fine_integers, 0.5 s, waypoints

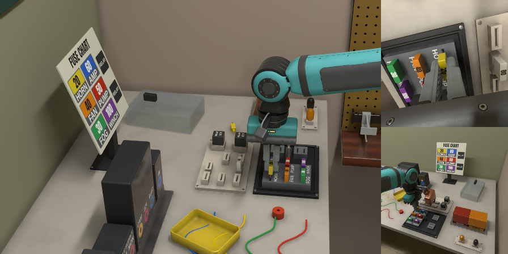R 534 -26 61, 0 1 -100, 99 12 0, 8. Base. Camera 334 1137 864, 28 -81 -51, -95 -30 -4
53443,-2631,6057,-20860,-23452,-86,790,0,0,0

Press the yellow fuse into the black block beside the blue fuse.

53416,-2666,3854,-20859,-23451,-88,0,2,0,1
